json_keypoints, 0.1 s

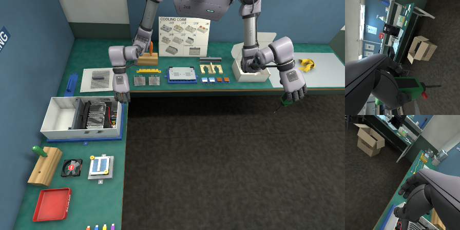R 500 -293 283, 0 1 -100, 94 33 0, 30, tips 15 25 124, 22 69 126, 5 69 125, -13 70 122, -33 70 109. L 452 469 459, -15 55 -82, -97 -25 0, 35, tips 15 -22 124, 23 -72 126, 5 -72 125, -13 -72 121, -32 -68 109. Base. Camera 1070 -18 1067, -55 -2 -84, -16 98 8
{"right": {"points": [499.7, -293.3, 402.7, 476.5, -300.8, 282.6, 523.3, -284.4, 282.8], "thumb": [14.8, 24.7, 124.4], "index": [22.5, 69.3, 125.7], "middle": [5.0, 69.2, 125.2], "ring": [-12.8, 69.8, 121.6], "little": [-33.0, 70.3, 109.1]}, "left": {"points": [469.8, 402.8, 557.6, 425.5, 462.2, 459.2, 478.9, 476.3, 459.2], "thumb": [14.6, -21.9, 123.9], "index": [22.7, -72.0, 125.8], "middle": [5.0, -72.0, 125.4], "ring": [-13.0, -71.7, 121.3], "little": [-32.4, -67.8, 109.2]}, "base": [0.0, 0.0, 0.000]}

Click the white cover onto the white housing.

{"right": {"points": [490.4, -303.4, 399.0, 463.4, -309.3, 278.9, 517.9, -296.3, 279.1], "thumb": [14.8, 21.2, 124.4], "index": [22.3, 72.6, 125.7], "middle": [5.0, 72.4, 125.2], "ring": [-12.7, 72.9, 121.6], "little": [-33.6, 72.5, 109.1]}, "left": {"points": [469.9, 402.8, 558.4, 432.8, 464.1, 460.1, 471.7, 474.4, 460.1], "thumb": [20.8, -73.9, 96.4], "index": [20.7, -42.0, 114.8], "middle": [5.0, -55.0, 120.2], "ring": [-12.0, -64.0, 119.5], "little": [-35.4, -65.1, 109.0]}, "base": [0.1, 0.2, 0.000]}
